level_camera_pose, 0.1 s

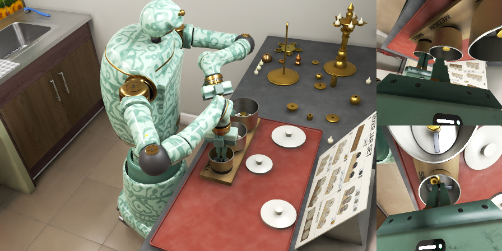R 34 980 1012, -1 100 0, 96 1 -28, 7. L 51 911 1153, 18 72 -67, 96 0 27, 0. Base. Camera 1061, -6 63 77, 100 9 0
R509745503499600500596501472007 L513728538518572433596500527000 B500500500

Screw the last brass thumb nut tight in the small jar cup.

R508746503499600500592501461001
